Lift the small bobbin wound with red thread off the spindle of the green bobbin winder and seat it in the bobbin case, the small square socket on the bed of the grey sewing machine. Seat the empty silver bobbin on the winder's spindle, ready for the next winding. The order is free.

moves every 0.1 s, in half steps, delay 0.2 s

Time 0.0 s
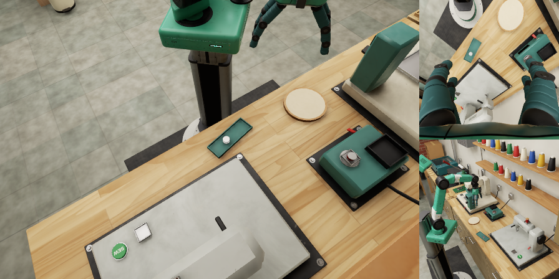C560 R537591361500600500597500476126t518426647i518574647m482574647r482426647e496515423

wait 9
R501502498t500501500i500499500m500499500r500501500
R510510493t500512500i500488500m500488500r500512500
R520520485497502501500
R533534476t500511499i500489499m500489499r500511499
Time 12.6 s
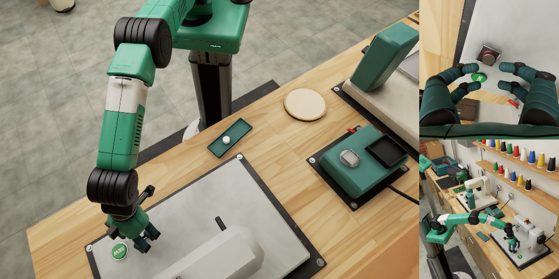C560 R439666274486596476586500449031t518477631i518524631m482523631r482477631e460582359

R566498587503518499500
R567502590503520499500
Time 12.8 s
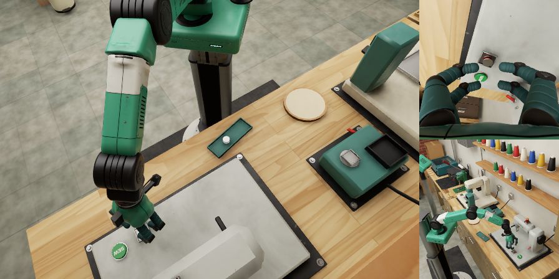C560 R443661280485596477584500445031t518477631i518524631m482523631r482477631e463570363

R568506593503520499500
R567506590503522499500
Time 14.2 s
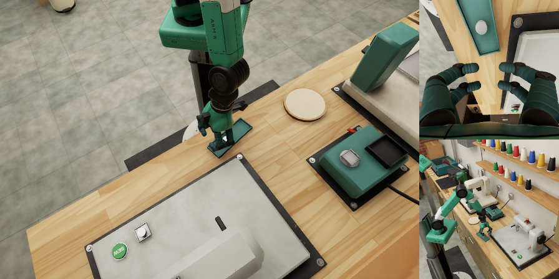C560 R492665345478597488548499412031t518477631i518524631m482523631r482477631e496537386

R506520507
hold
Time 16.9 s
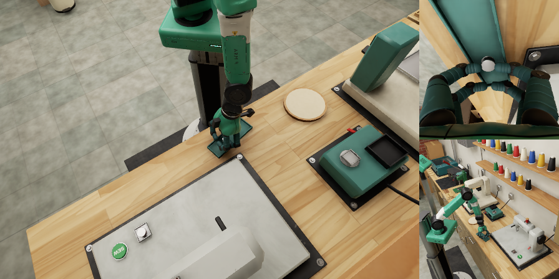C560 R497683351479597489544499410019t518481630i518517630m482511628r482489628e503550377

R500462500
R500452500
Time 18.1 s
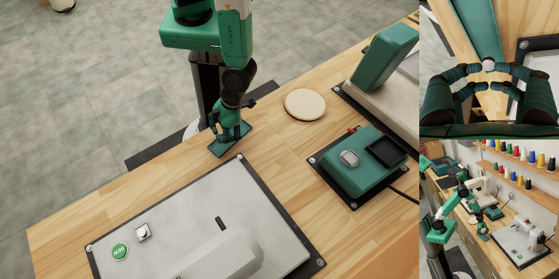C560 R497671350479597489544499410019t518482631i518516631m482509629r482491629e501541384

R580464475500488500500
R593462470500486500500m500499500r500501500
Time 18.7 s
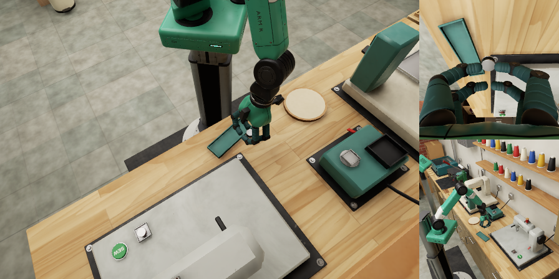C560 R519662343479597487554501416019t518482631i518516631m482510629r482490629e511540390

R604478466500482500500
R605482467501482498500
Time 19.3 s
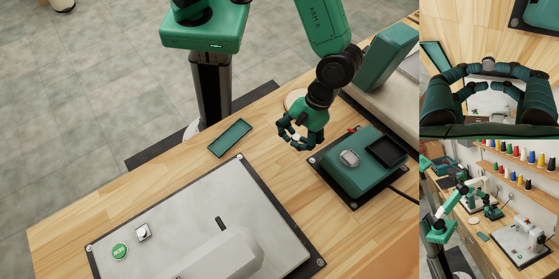C560 R551655332482597484568501427019t518482632i518517631m482509629r482491629e525548390

R604496466500484500500m500499500r500501500
R594500468498486499500t500505497i500493497
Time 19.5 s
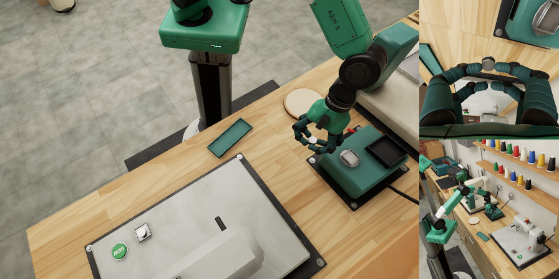C560 R561653329483597483573501431019t518482632i518516631m482510629r482490629e530554389

R586500471499490497500
R565502477499494497500
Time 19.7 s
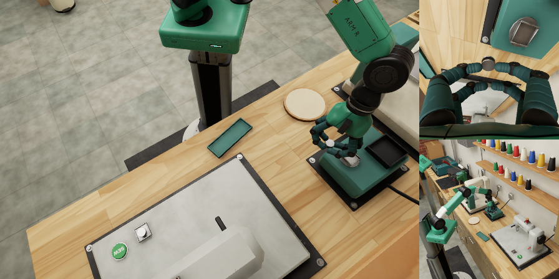C560 R572653325483597482577501436019t518482632i518516631m482510629r482490629e535563388

R547502484498496499500
R524500491t500504498i500494497m500501500r500499500
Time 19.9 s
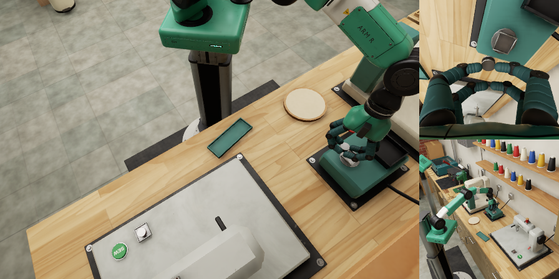C560 R581653322485597482579501439019t518482632i518517631m482509629r482491629e540573387

hold
hold
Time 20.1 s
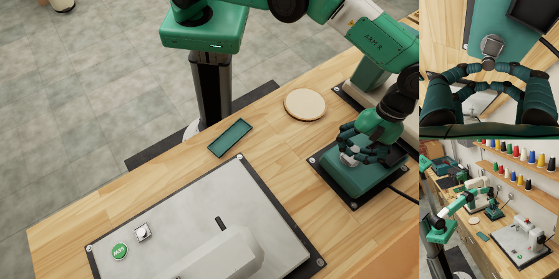C560 R586653321485597481580501440019t518482631i518517631m482509629r482491629e543581386

hold
R503516499
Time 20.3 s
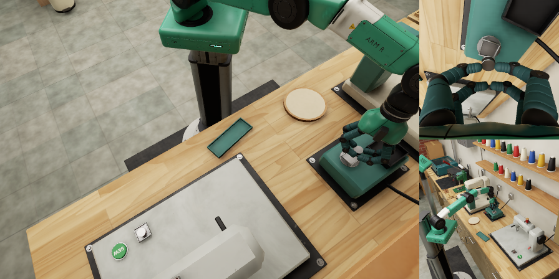C560 R587653320485597481580500440019t518482631i518517631m482510629r482490629e544584386

R502534501i500493497m500499500r500501500
R502546501500498500500
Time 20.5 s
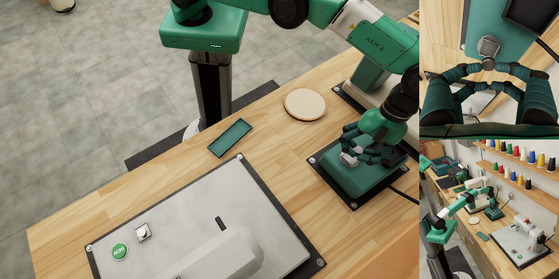C560 R587653320485597481580500440019t518482631i518517631m482510629r482490629e544584386

R502542501
R502534501
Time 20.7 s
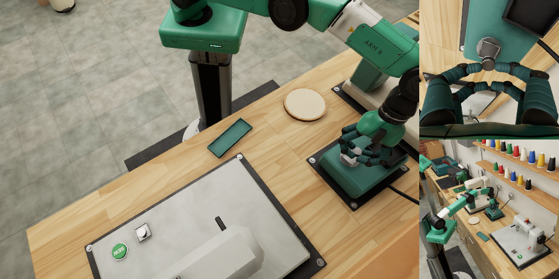C560 R588657320485597481580500440019t518482631i518517631m482510629r482490629e544585385

R502522501t500503498i500495498
R503512499t500501499i500498499
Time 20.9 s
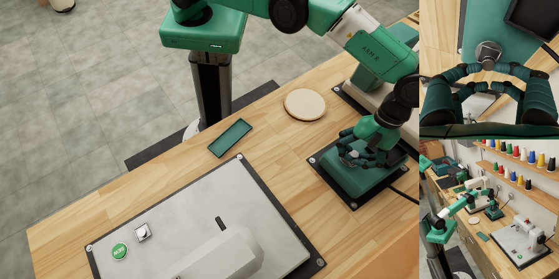C560 R588661320485597481581500441019t518482632i518517631m482509629r482491629e544587385

R500506500t500499500i500501500m500501500r500499500
Rt500497500i500504500m500504500r500496500
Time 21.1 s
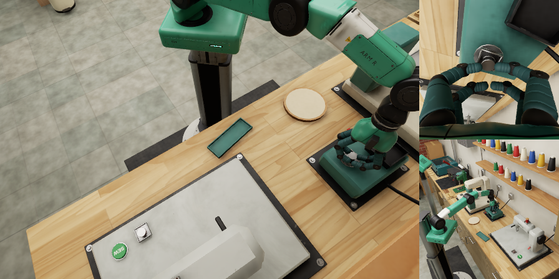C560 R588664320485597481581500441019t518482632i518517631m482509629r482491629e544588385

R500502500t500494500i500506500m500506500r500494500
Rt500493500i500509500m500512501r500488501
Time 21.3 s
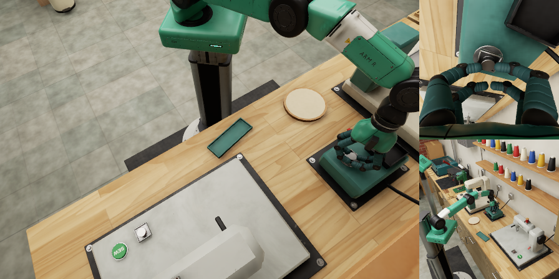C560 R588664320485597480581500441019t518482631i518517631m482509629r482491629e545589385

Rt500497499i500504499
Rm500508501r500492501
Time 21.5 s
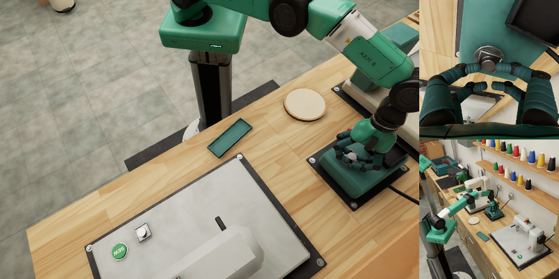C560 R588664320485597480581500441024t518479631i518519631m482512629r482488629e544589385

Rm500504501
R500498500t500501500
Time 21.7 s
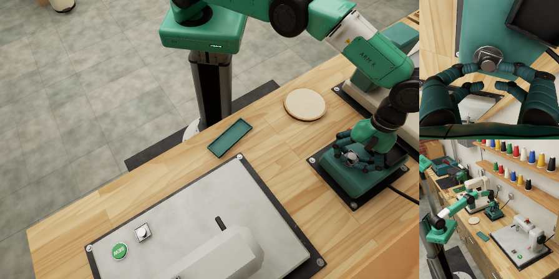C560 R588664320485597480581500441033t518475631i518524631m482519630r482481630e545589385

R500486500
R497468501t500495500i500505500m500506500r500494500
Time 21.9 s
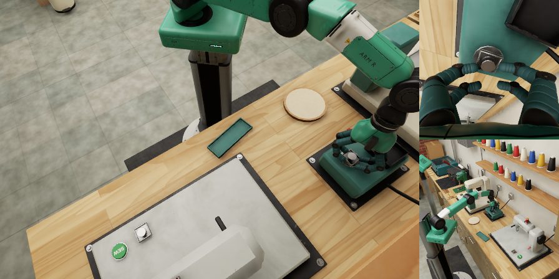C560 R588664320485597480581500441032t518476630i518524631m482522630r482478630e545589385

R491446509t500489505i500517511m500518511r500482511
R482430520t500484513i500516515m500516515r500484515
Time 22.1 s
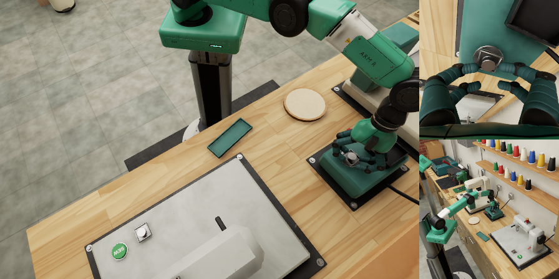C560 R588664320485597480581500441031t518477631i518524631m482523631r482477630e544588385

R468424536t500484515i500512512m500512512
R455428550i500508507m500508507r500492507
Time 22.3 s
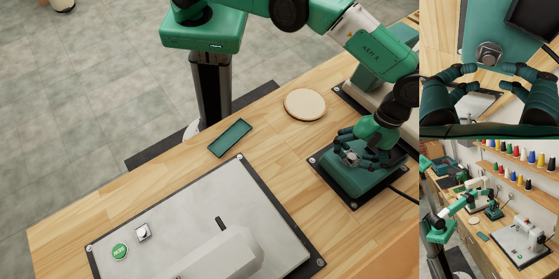C560 R587659321485597480581500441041t518472632i518528633m482528633r482472632e544583386

R451438554i500504503
R454448552t500497502
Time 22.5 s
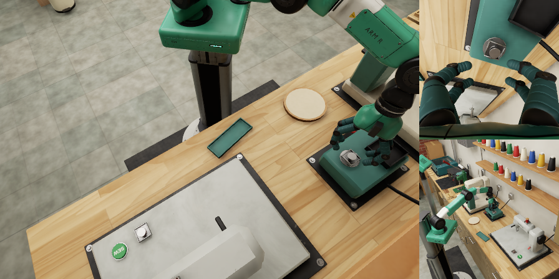C560 R585651324486597480581500441064t518461642i518540644m482540644r482460644e541572388

R464464541t500499500
R476474529
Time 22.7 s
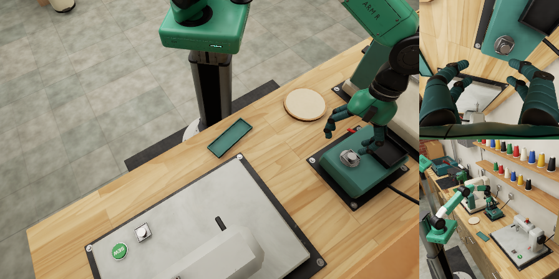C560 R579644330486597480581499441071t518456647i518544646m482544646r482457646e537559393

R487488514
hold
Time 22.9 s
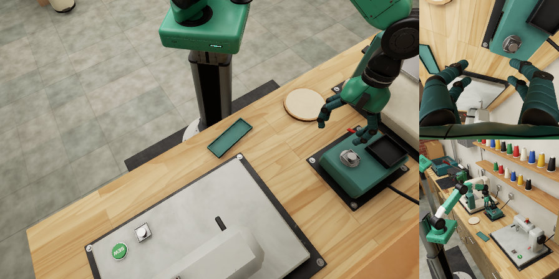C560 R575640335486597480581499441074t518455647i518544647m482545647r482456646e534551396

hold
hold
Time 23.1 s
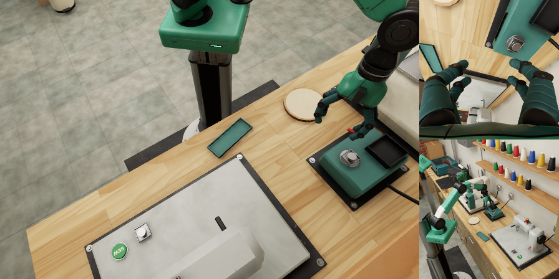C560 R574638336486597480581500441073t518455647i518544647m482545647r482456646e533548398

hold
hold
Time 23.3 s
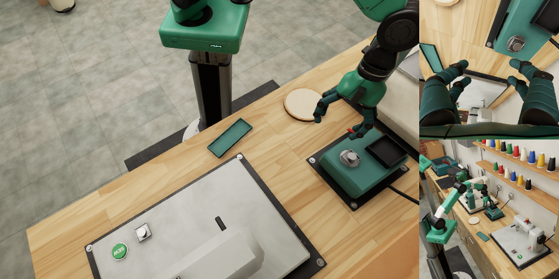C560 R574638336486597480581500441073t518455647i518544647m482545647r482456646e533548398

hold
hold
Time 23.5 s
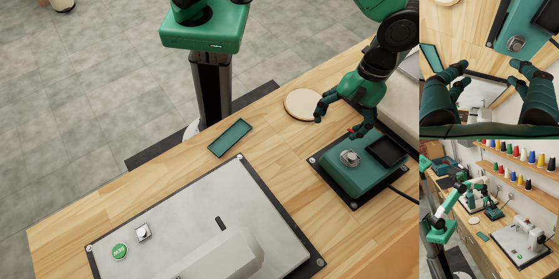C560 R574638336485597480581500441073t518455647i518544647m482545647r482456646e533548398

hold
hold
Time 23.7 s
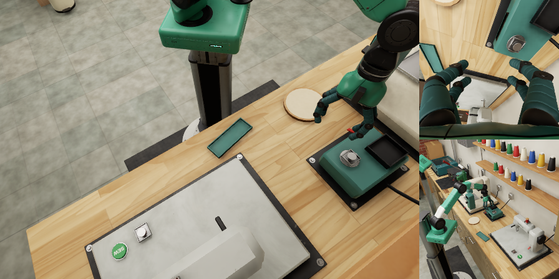C560 R574638336485597480581500441073t518455647i518544647m482545647r482456646e533548397

hold
hold
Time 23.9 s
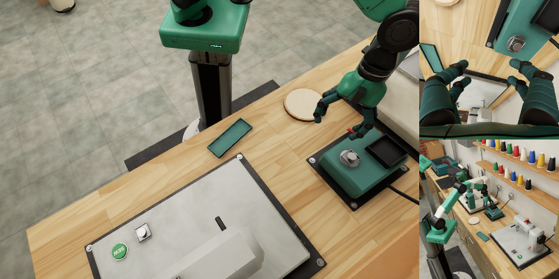C560 R574638336485597480581500441073t518455647i518544647m482545647r482456646e533549397

hold
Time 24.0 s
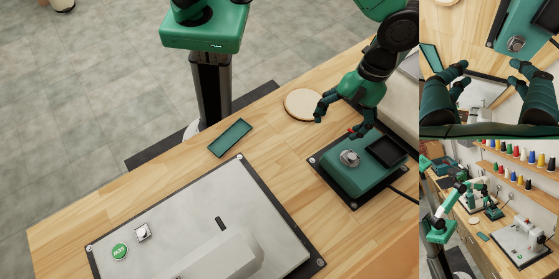C560 R574638336485597480581500441073t518455647i518544647m482545647r482456646e533549397

hold
hold
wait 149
done
